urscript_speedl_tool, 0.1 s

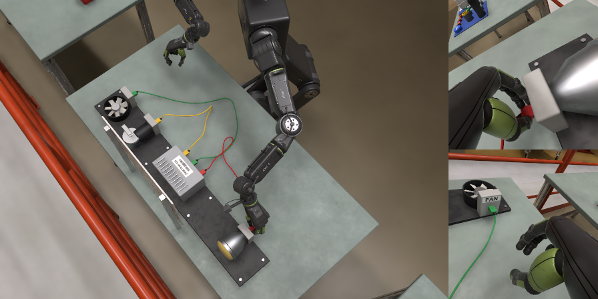R -279 1613 1152, -12 95 -29, -98 -6 20, 30, tips 15 24 124, 23 69 125, 6 69 125, -10 40 66, -22 39 60. L 54 1721 420, -13 98 -12, -68 0 73, 13, tips 11 -33 123, 25 -60 125, 8 -62 125, -10 -43 56, -22 -42 51. Base. Camera 1787, -3 91 41, 100 3 0

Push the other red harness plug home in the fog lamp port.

speedl(in_tool([0.000, 0.000, 0.000, 0.00, 0.00, 0.00]), a=5) # right
rq_move(176) # right
set_thumb([0.000, 0.000, 0.000]) # right
set_index([0.000, 0.000, 0.000]) # right
set_middle([0.000, 0.000, 0.000]) # right
set_ring([0.000, 0.000, 0.000]) # right
set_little([0.000, 0.000, 0.000]) # right
speedl(in_tool([0.000, 0.000, 0.000, 0.00, 0.00, 0.00]), a=5) # left
rq_move(255) # left
set_thumb([0.000, 0.000, 0.000]) # left
set_index([0.000, 0.000, 0.000]) # left
set_middle([0.000, 0.000, 0.000]) # left
set_ring([0.000, 0.000, 0.000]) # left
set_little([0.000, 0.000, 0.000]) # left
set_base([0.000, 0.000, 0.00])
